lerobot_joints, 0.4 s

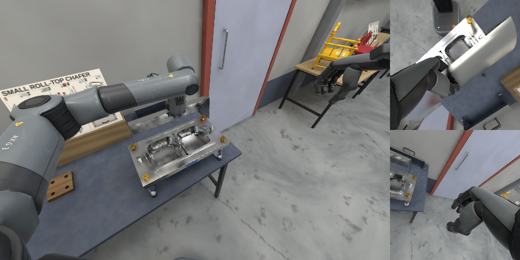R joints 52 101 -34 118 92 -65 30, 561 -330 529, 1 1 -100, 98 17 1, 36, tips 17 20 123, 26 73 124, 6 73 124, -15 73 121. L joints 73 48 -66 93 71 -95 -85, 651 187 365, 60 50 -62, 52 34 78, 0, tips 17 -42 122, 24 -56 124, 6 -56 123, -13 -56 121. Torso joints 799. Base. Camera 131 9 775, 70 8 -71, 12 -99 0
{"right_j1.pos": 52.5, "right_j2.pos": 100.6, "right_j3.pos": -33.8, "right_j4.pos": 118.1, "right_j5.pos": 92.5, "right_j6.pos": -65.1, "right_j7.pos": 29.7, "right_grip.pos": 37, "right_thumb_x.pos": 16.7, "right_thumb_y.pos": 20.5, "right_thumb_z.pos": 123.4, "right_index_x.pos": 25.9, "right_index_y.pos": 73.3, "right_index_z.pos": 124.2, "right_middle_x.pos": 5.6, "right_middle_y.pos": 72.5, "right_middle_z.pos": 124.5, "right_ring_x.pos": -14.9, "right_ring_y.pos": 72.8, "right_ring_z.pos": 121.0, "left_j1.pos": 73.1, "left_j2.pos": 47.9, "left_j3.pos": -66.3, "left_j4.pos": 93.1, "left_j5.pos": 70.5, "left_j6.pos": -95.1, "left_j7.pos": -85.0, "left_grip.pos": 0, "left_thumb_x.pos": 16.7, "left_thumb_y.pos": -42.4, "left_thumb_z.pos": 122.3, "left_index_x.pos": 24.3, "left_index_y.pos": -56.4, "left_index_z.pos": 124.0, "left_middle_x.pos": 5.6, "left_middle_y.pos": -56.4, "left_middle_z.pos": 123.2, "left_ring_x.pos": -13.3, "left_ring_y.pos": -55.5, "left_ring_z.pos": 120.6, "t1.pos": 799.0, "forward.pos": 0.0, "left.pos": 0.0, "turn_left.pos": 0.0}

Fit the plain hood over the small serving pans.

{"right_j1.pos": 52.3, "right_j2.pos": 101.0, "right_j3.pos": -33.7, "right_j4.pos": 118.2, "right_j5.pos": 92.8, "right_j6.pos": -64.8, "right_j7.pos": 29.6, "right_grip.pos": 37, "right_thumb_x.pos": 16.5, "right_thumb_y.pos": 20.2, "right_thumb_z.pos": 123.3, "right_index_x.pos": 26.0, "right_index_y.pos": 73.2, "right_index_z.pos": 124.2, "right_middle_x.pos": 5.6, "right_middle_y.pos": 72.5, "right_middle_z.pos": 124.4, "right_ring_x.pos": -14.8, "right_ring_y.pos": 72.0, "right_ring_z.pos": 121.0, "left_j1.pos": 71.6, "left_j2.pos": 47.3, "left_j3.pos": -67.4, "left_j4.pos": 92.5, "left_j5.pos": 68.7, "left_j6.pos": -93.0, "left_j7.pos": -85.0, "left_grip.pos": 0, "left_thumb_x.pos": 19.8, "left_thumb_y.pos": -63.6, "left_thumb_z.pos": 112.3, "left_index_x.pos": 23.4, "left_index_y.pos": -39.7, "left_index_z.pos": 116.3, "left_middle_x.pos": 5.6, "left_middle_y.pos": -49.7, "left_middle_z.pos": 119.6, "left_ring_x.pos": -13.5, "left_ring_y.pos": -52.8, "left_ring_z.pos": 119.4, "t1.pos": 799.1, "forward.pos": -0.1, "left.pos": 0.0, "turn_left.pos": 0.0}
